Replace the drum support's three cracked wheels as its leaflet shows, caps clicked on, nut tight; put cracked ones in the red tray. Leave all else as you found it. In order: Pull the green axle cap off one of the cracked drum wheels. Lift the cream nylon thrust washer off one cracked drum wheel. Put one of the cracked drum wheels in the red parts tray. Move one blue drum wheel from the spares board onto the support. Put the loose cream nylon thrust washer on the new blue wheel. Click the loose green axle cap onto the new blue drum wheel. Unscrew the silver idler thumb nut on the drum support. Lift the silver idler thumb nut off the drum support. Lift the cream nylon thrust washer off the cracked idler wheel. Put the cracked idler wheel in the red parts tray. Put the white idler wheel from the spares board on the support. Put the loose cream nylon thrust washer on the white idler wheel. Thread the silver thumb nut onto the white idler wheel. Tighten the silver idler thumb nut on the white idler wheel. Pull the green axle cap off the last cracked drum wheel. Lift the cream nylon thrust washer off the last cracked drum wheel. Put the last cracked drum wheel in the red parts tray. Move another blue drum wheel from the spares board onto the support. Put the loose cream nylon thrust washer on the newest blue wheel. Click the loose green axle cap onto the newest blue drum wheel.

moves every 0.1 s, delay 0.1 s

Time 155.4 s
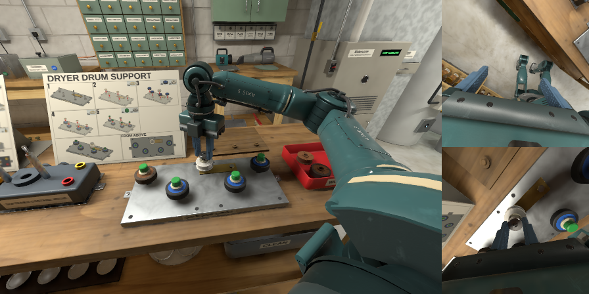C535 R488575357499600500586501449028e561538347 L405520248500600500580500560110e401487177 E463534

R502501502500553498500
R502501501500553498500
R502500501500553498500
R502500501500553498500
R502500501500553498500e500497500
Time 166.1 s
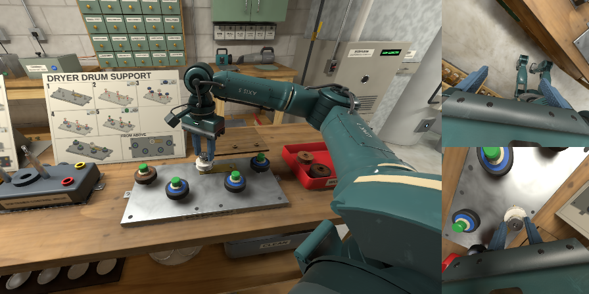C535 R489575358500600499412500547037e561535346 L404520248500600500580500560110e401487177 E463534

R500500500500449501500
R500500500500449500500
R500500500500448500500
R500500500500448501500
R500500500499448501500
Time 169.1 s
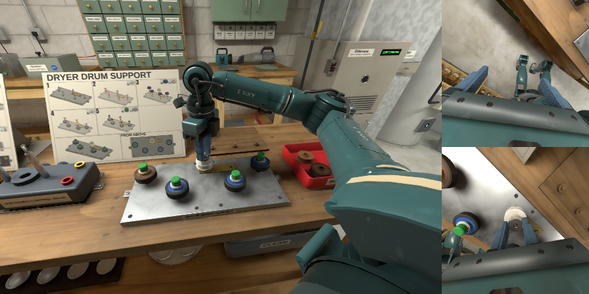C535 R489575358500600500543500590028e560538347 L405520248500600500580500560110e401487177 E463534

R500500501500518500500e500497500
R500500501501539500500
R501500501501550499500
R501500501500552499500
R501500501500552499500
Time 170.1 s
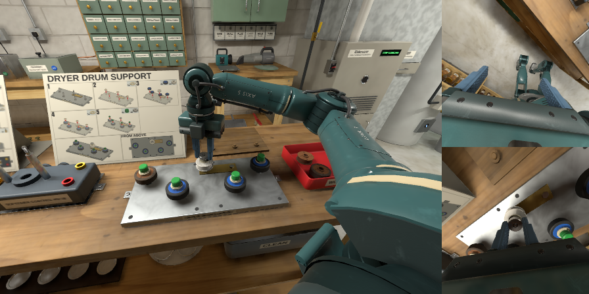C535 R489576357499600500594501466028e561538347 L404520248500600500580500560110e401487177 E463534

R501500501500553499500
R501500501500552499500
R501500501500552499500
R501500501500553499500
R502500501500553498500e499496500
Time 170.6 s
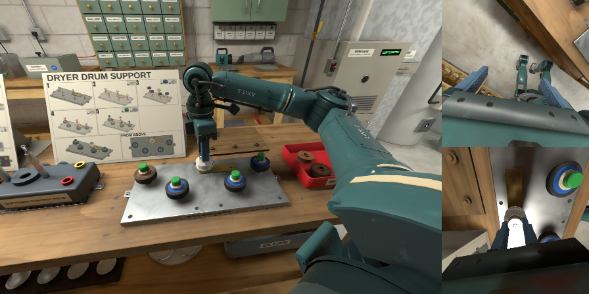C535 R488575358500600500524500403028e561537347 L405520248500600500580500560110e401487177 E463534

R502500501499553499500
R501500500500553499500
R501500500500553499500
R501500500500552499500
R501500500500551499500e502495499
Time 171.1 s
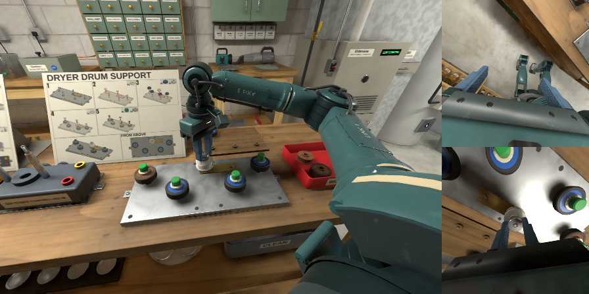C535 R489575358500600500431500428028e561536346 L405520248500600500580500560110e401487177 E463534

R501500500500552499500
R501500500500552499500
R501500500500552499500
R501500500500552499500
R501500500499552499500
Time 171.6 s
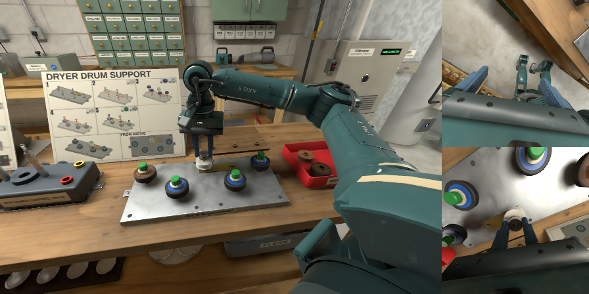C535 R489574358499600500402499518028e561534346 L405519248500600500580500560110e402486177 E463534

R501500500499552499500
R501500500500552499500
R501500500500550499500
R501500500499534499500
R501500501499513499500
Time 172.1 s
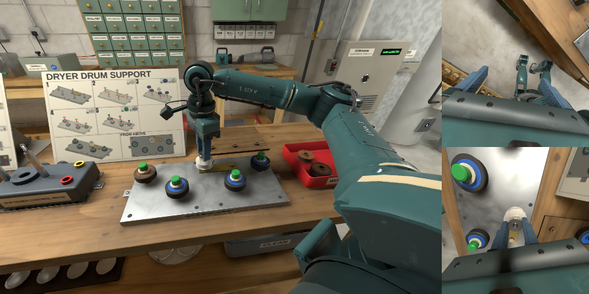C535 R489574358499600500460499592028e562534346 L405519248500600500580500560110e402486177 E463534

hold
hold
R500500500500500500500
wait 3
R500500500500500500510
R500500500500500500509
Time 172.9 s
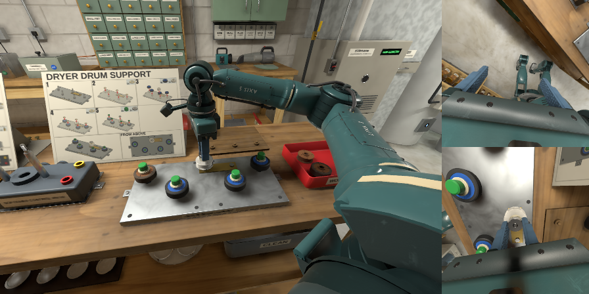C535 R489574358499600500471499596028e562534346 L405519248500600500580500560110e401486177 E463534

hold
R500500500
R500500500500495500500
R500500500500476499500
R500499500499457499500
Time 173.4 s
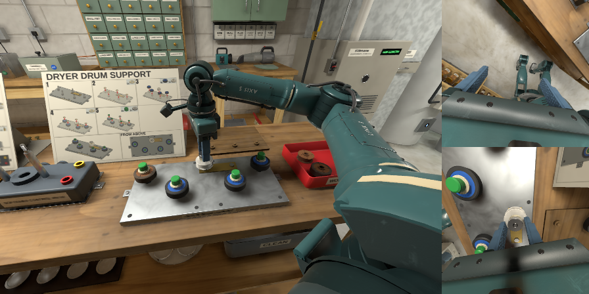C535 R489574358499600500464499593037e562534346 L405519248500600500580500560110e401486177 E463534

R500499500499449500500
R500500500500448501500
R500501500500448501500
R500500500500448500500
R500500500500448500500e499498500
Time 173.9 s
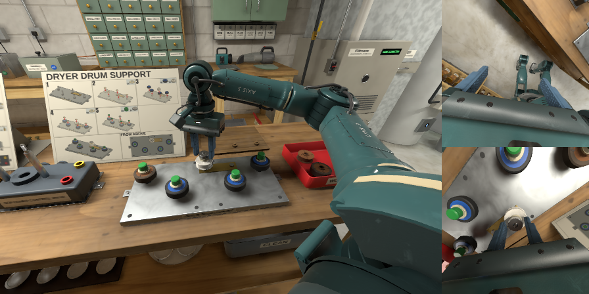C535 R489574358500600499403500523037e561535346 L405519248500600500580500560110e401486177 E463534

R501500500499448501500
R501500500499449501500
R500500500500449501500
R500500500500448500500
R500500500500448500500
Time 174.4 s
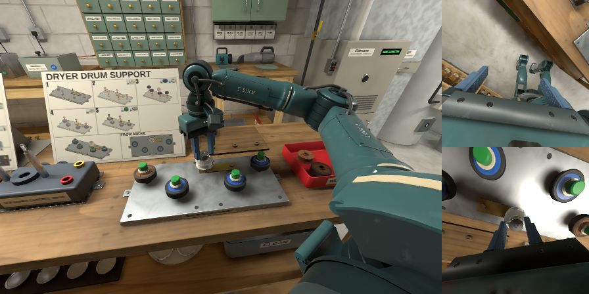C535 R489574358500600499427500432037e560536347 L405519248500600500580500560110e401486177 E463534

R500500500500448501500
R500500500499448501500e499498500
R500500500499448500500
R500500500500448501500
R500500500500449501500
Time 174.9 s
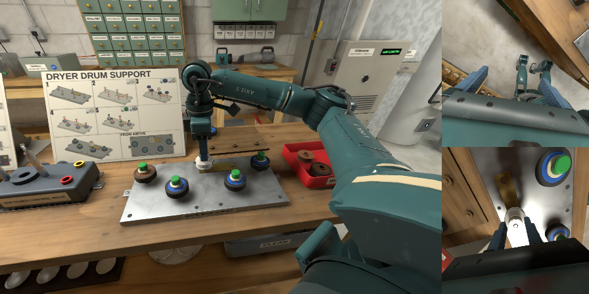C535 R489574358502600499517499402037e560536347 L405519248500600500580500560110e402486177 E463534

R500500500500449500500
R500500500500448500500
R500500500499448501500
R500500500499448501500e500500500
R500500500500448500500
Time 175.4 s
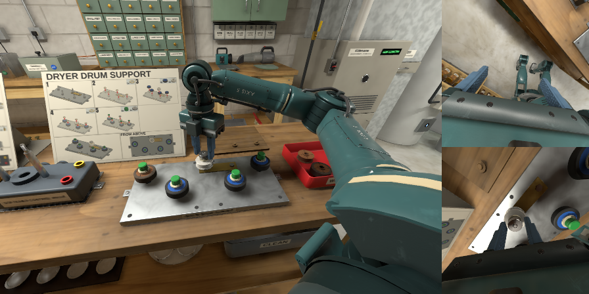C535 R489574358501600500592499460037e560537347 L405519248500600500580500560110e401486177 E463534

R500500500500449500500
R500501500500449500500
R500500501500448501500
R500500500499448501500e501498500 Le500501500
R500500500499448500500
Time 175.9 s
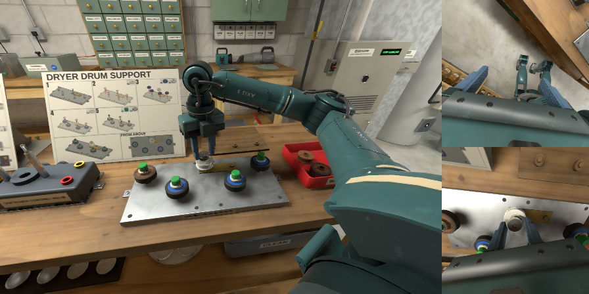C535 R489574358500600501584500554037e560538347 L404519248500600500580500560110e401487177 E463534

R500499500500453500500
R500500500500473500500
R500500500500491500500
hold
hold
